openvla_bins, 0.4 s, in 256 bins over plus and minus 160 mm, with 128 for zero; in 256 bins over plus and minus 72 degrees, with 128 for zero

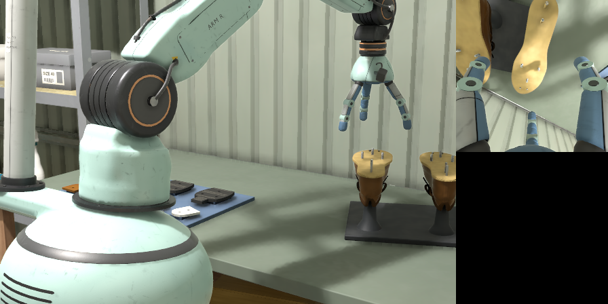R 325 -70 1524, 2 98 22, -87 -9 48, 142, tips 0 -82 147, 71 41 147, -71 41 147. Base. Camera 1295, -1 -97 -23

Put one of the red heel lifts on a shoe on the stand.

130 148 144 128 110 124 255 128 128 128 128 128 128 128 128 128 128 128 128
